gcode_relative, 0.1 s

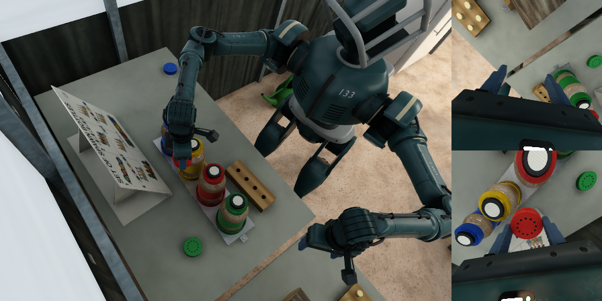R 566 -179 215, -1 0 -100, 63 77 -1, 60. L 508 276 241, 0 0 -100, 52 -86 0, 76. Base. Camera 864 157 996, -45 -28 -85, -68 72 12

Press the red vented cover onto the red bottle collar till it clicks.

T1 G91 G1 X-9.1 Y19.7 Z5.4 A0.0 B0.0 C0.0 S44.6
